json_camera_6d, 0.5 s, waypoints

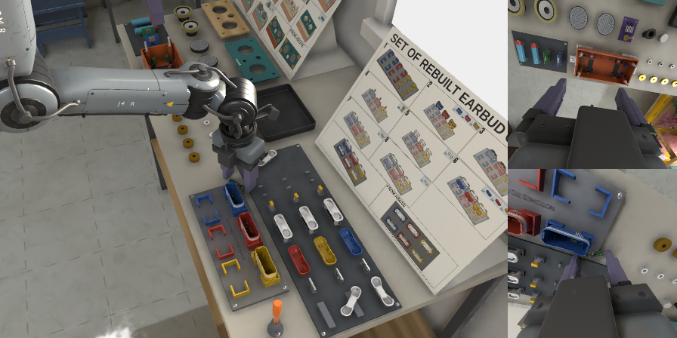R -30 19 1006, 0 66 75, -80 -45 39, 47. L -241 -383 1141, 0 66 75, 36 70 -61, 94. Base. Camera 1552, 0 -66 -75
{"right": {"position": [-0.030, 0.019, 1.006], "rotation": [-0.597, 0.603, -0.528, -0.802, -0.451, 0.392], "gripper": 0.047}, "left": {"position": [-0.241, -0.383, 1.141], "rotation": [0.931, -0.276, 0.238, 0.364, 0.701, -0.614], "gripper": 0.094}, "base": [0.000, 0.000, 0.000]}

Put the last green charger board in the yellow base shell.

{"right": {"position": [-0.031, 0.020, 1.009], "rotation": [-0.597, 0.605, -0.527, -0.803, -0.450, 0.392], "gripper": 0.035}, "left": {"position": [-0.241, -0.382, 1.141], "rotation": [0.931, -0.275, 0.238, 0.364, 0.700, -0.614], "gripper": 0.094}, "base": [0.000, 0.000, 0.000]}
